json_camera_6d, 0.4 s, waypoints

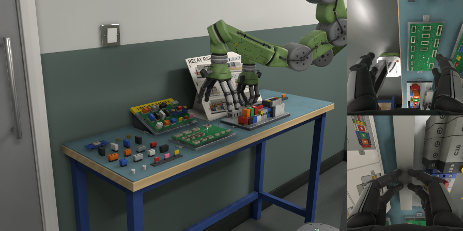R 335 -57 1820, 0 95 30, 68 22 -69, 9, tips 18 -13 146, 18 13 146, -18 13 146, -18 -12 146. L 161 -45 1445, 0 96 29, -66 -22 72, 126, tips 18 74 147, 18 -74 147, -18 -74 147, -18 74 147. Base. Camera 545, -1 -96 -29
{"right": {"position": [0.335, -0.057, 1.820], "rotation": [0.729, -0.203, 0.654, 0.685, 0.222, -0.694], "gripper": 0.009, "thumb": [0.018, -0.013, 0.146], "index": [0.018, 0.013, 0.146], "middle": [-0.018, 0.013, 0.146], "ring": [-0.018, -0.012, 0.146]}, "left": {"position": [0.161, -0.045, 1.445], "rotation": [-0.753, 0.196, -0.629, -0.658, -0.220, 0.720], "gripper": 0.126, "thumb": [0.018, 0.074, 0.147], "index": [0.018, -0.074, 0.147], "middle": [-0.018, -0.074, 0.147], "ring": [-0.018, 0.074, 0.147]}, "base": [0.000, 0.000, 0.000]}

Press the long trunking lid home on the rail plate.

{"right": {"position": [0.337, -0.038, 1.827], "rotation": [0.730, -0.208, 0.652, 0.684, 0.209, -0.699], "gripper": 0.000, "thumb": [0.019, 0.000, 0.141], "index": [0.018, -0.006, 0.137], "middle": [-0.018, -0.006, 0.137], "ring": [-0.018, 0.007, 0.138]}, "left": {"position": [0.157, -0.044, 1.447], "rotation": [-0.753, 0.197, -0.628, -0.658, -0.217, 0.721], "gripper": 0.126, "thumb": [0.018, 0.074, 0.147], "index": [0.018, -0.074, 0.147], "middle": [-0.018, -0.074, 0.147], "ring": [-0.018, 0.074, 0.147]}, "base": [0.000, 0.000, 0.000]}
